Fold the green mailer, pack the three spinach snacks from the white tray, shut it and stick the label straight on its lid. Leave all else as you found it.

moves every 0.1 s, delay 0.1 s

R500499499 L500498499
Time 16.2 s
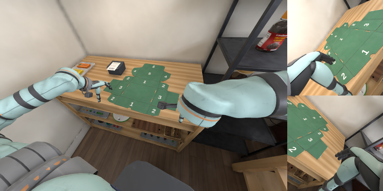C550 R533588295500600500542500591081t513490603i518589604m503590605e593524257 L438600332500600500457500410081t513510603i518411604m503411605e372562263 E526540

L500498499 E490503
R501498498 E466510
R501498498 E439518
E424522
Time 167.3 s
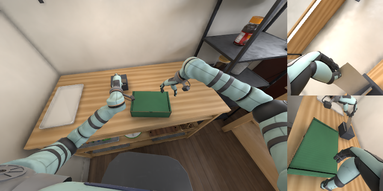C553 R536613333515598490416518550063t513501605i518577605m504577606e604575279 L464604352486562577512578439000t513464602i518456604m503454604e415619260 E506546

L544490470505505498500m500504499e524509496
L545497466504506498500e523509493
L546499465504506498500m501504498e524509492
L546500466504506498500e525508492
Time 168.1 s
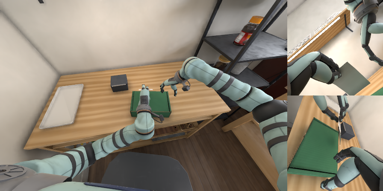C553 R535613333515598490415518551063t513501605i518577605m504577606e604574279 L504601326500552585508585448000t513464603i518456604m504455604e438626255 E506546

L513503495502501500500
L502500498
hold
hold
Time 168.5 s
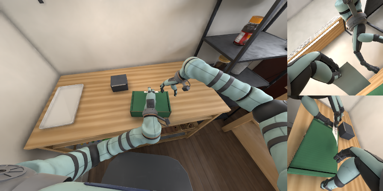C553 R535613333515598490415518551063t513501605i518577605m504577606e604574279 L509602324501550587507586450000t513464603i518456604m504455604e442626254 E506546

hold
hold
L499499500
hold
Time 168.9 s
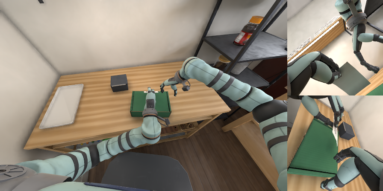C553 R535613333515598490415517551063t513501605i518577605m504577606e604575279 L509602324501550587507586450000t513464603i518456604m504455604e442626254 E506546

hold
L499504500500501500500
L500510500500502500500
L500513500500502500500
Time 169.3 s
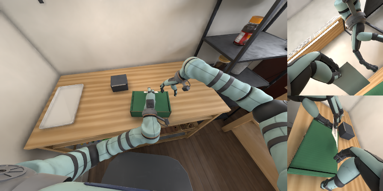C553 R535613333515598490415517551063t513501605i518577605m504577606e604575279 L509604325502550587506586450000t513464603i518456604m504455604e441626254 E506546

L499514499
L499514496500501500500
L499514492e495501496
L499513489e496501495
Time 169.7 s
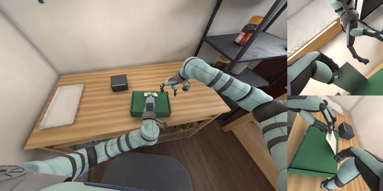C553 R535613333515598490415518551063t513501605i518577605m504577606e604574279 L509611324504550586505586450000t513464603i518456604m504455604e439627252 E506546

R497499499 L499513488
R488501500501499499500 L499513489
R478503501 L499514490t500491497m500504498
R470505502500498500500 L499515492
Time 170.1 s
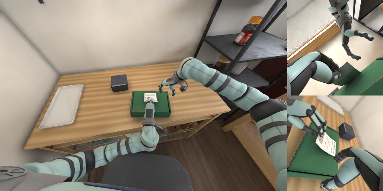C553 R533614333515598491415518550063t513501605i518577605m504577606e602575281 L509616320504550586505586450000t513464603i518456604m504455604e437628249 E506546

R465507502 L499514493
R470509502500498500500 L499508495
R479512501
R489513500
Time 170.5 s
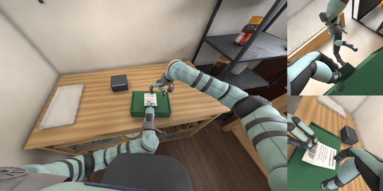C553 R520618334516598491414518548063t513501605i518577605m504577606e592577285 L509622317504550586505586450000t513464603i518456604m504455604e437628246 E506546

R495512498
R498512498
R499511499
R500509499
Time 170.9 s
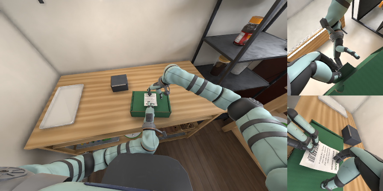C553 R517623335515599492414517548062t513501605i518576605m503575605e589581286 L509622317504550586505586450000t513464603i518456604m504455604e437628246 E506546

Rm500503501
hold
Ri500503501m500505501
Lt500492497i499506498
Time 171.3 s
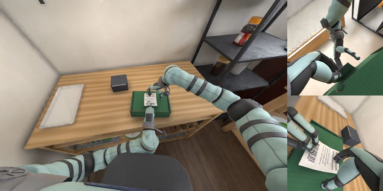C553 R517624336514599493413515548061t513501605i518575605m503574605e589582286 L509623317504550586505586450000t513464603i518456604m504455604e437628247 E506546

Rm500506501 Lt500497499i500502499m500501499
Ri500504500 Lt500501500i500499500m500499500
Rm500506501 Lt500501500m500498500
Lt500502500i500498500m500498500
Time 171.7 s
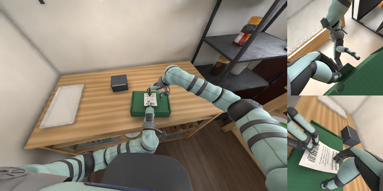C553 R517623336513599493413515548062t513501605i518576606m503575605e589582286 L509622318504550586505586450000t513466603i518455604m504454604e437628247 E506546

Ri500504499m500507501 Lt500503500i500497500m500497500
Ri500505499 Lt500507500i500494500m500494500
Rm500508501 Lt500511501i500491501m500492501
Lt500512501
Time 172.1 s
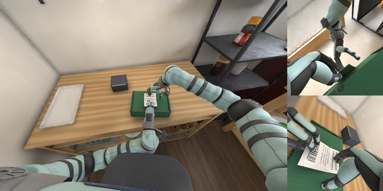C553 R517623336513599493413515548062t513501605i518576605m503575605e590582286 L509623318504550586505586450008t513470604i518451604m504449604e437628247 E506546

Lt500510501i500495501
Ri500506499m500509501 Lt500508500m499498500
hold
Rm500510501 L499499498i500499500m500499500
L499497494
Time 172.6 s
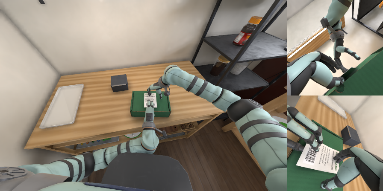C553 R517623336513599493413515547062t513501605i518576605m503576605e590582286 L509622318504550587505586450022t513479604i518444605m503444605e437628247 E506546

L499494490
Rm500511501 L499492487t500503501
L498493488499500500500t500497500e498501496
L496493486495502501500t500495500
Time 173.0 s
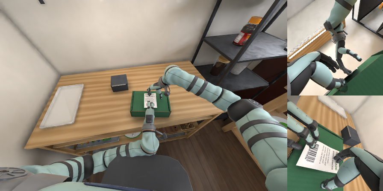C553 R517623336514599493413515548063t513501605i518578605m503576605e590582286 L509621314504550586505586450027t512483604i518444605m504444605e436629245 E506546

Rm500511501 L494493483491504503500
L492494483487505505500
Ri500504500 L492496485486505506500
L495498491492503503500
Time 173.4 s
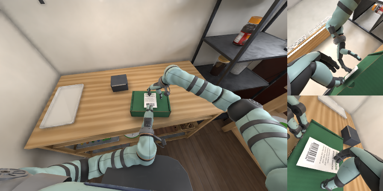C553 R517623336514599493413515548063t513501605i518578605m503576605e589582286 L507618307506561579499579439023t513479604i518444605m504443605e433629241 E506546

Rm500512502 L498499498497501501500
hold
hold
Ri500502500
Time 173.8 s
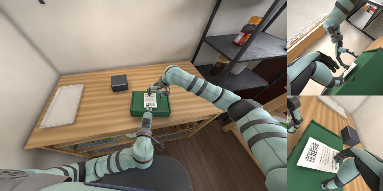C553 R517623336514599493413515548064t513501605i518580605m503576605e589582286 L506618304506567574494574433022t513478604i518444605m504443605e433630239 E506546

Ri500501500
R500508499i500499500m501513501 L499499501
Rm501514501 L499499502
hold
Ri500498500
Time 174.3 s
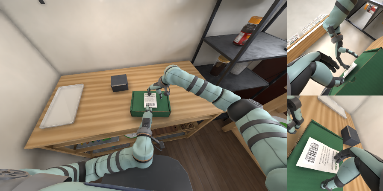C553 R517623336514599493413515548064t513501605i518580605m503576605e590582286 L506618304506567574494574433022t513478604i518444605m504443605e433630239 E506546

Ri500498500m500515501
Ri500498500
Rm500515500 L499505499498500500500
Rm501516500 L500515496494500500500e500501495
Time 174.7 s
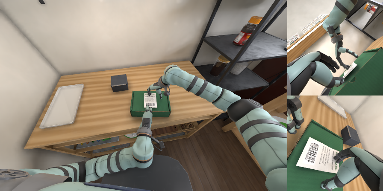C553 R517623336514599493414515548063t513501605i518578605m503576605e590582286 L506618304506568573494574433022t513478604i518444605m504443605e433630239 E506546

R500507499 L502522495491500501500e501501493
R500506500 L502525496491501501500e501501492
R500505495i500499500m501516500 L501524499494501500500e499500495
R499505486 L500519504497500500500e499500501
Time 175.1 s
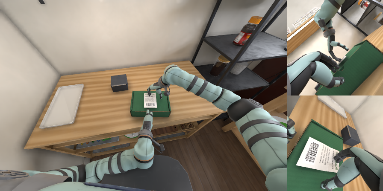C553 R517623336514599493414515548063t513501605i518578605m504577605e589581286 L507627302506575566493566425022t513478604i518444605m504443605e433630236 E506546

R498506479 L500511506
R499506476e506507493 L500504503
R499506475m503503501
R499506476m504497502 Lm499498501
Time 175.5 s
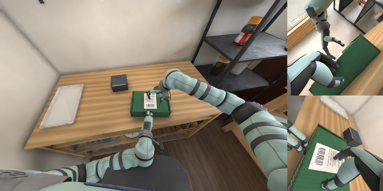C553 R517623327514599494414515548071t513501605i518577605m501593604e593583284 L507633303505576564493564424021t513478604i518444605m504445604e433630237 E506546

R499506476m504491503 Lm499497502
R500506476m505487504
R500506476m505484504 Lm500496502
R500506477m505482503
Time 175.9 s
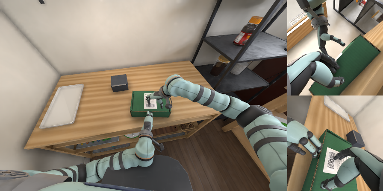C553 R516623318513599494414515549071t513501605i518577605m502593604e597584281 L508633303506576564493564424021t513478604i518444605m503445605e433630237 E506546

R501506482m504481502 Lm500496501
Rm503482501
Rm502485500 Lm499495501
Rm501488500
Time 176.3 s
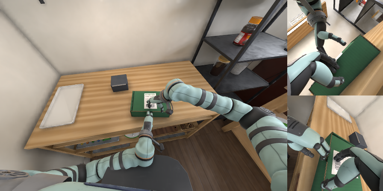C553 R516624313514599493414515548063t513501605i518577605m505577605e599585279 L508633304506577564493564424022t513478604i518444605m504445605e433630237 E506546

hold
R501497498t500495500i500505500m501503501 L497494496t500505500i500495500m499489500
R501486498t500490499i500508500m500514501 L494485489499500500500t500511500i500489500m500483500
R500480499t500489498i500509499m499516500 L486474489495503501500t500515500i500484500m500479499
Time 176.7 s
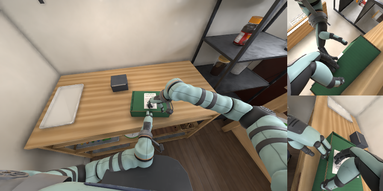C553 R516623312515599492414517547065t513498605i518581605m506571606e598584279 L507632302505577564493564423029t513481604i518441605m503438606e432630236 E506546

R499484499t500493499i500504500m499516499 L475464498490508502500t500517500i500483500m501484499e485497504
R506489499501501501500i500503500m498510499 L467462510486511502500t500518500i500482500m500487500e482496514
R518490501502504502500m498505499 L462467521485512503500t500517499i500486500m500487500e484494521
R531488503502508503500 L462473527486512505500t500512498i500491499m500491500e512502501
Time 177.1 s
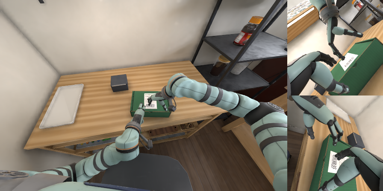C553 R518617312515599492414517548081t513489603i518588605m505588606e600579281 L497619302510585552484553417065t512498605i518422606m503419605e427629237 E506546

R541486504503510504500 L462481530487511505500i500495499e530506494
R546484503504511505500 L460487531488510505500e511499521
R547483504504512506500 L459487533488511505500e490490545
R543485505504511505500 L461487532488510505500e485485548
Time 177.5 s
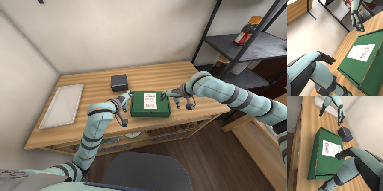C553 R536611315506600496422507562081t513489603i518587605m504589605e614576270 L477610316510595529463531412081t512510603i518413605m503410605e431629242 E506546

R535487504503509503500 L467489527490508504500e484484540
R524491502502507502500 L477492518493505502500
R510495500 L490495507497502501500
hold
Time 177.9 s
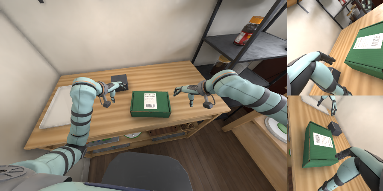C553 R550606316500600499430501571081t513489603i518587605m504589605e625571257 L465607325509598515453518414081t512510603i518413605m503410605e424622258 E506546

R500499499 L500499499
hold
hold
hold
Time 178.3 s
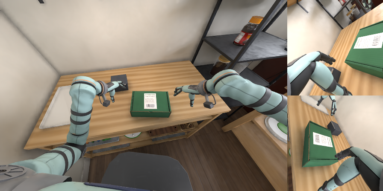C553 R550606316500600500430501572081t513489603i518587605m504589605e625571257 L465607326508599515452517414081t512510603i518413605m503410605e423622259 E506546

hold
hold
hold
hold
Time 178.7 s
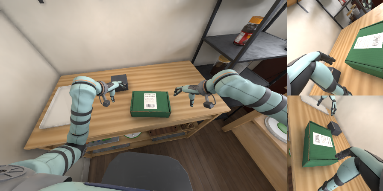C553 R550606316500600499430501572081t513489603i518587605m504589605e625571257 L465607326508599515452517414081t512510603i518413605m503410605e424622259 E506546

hold
hold
hold
hold
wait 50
done
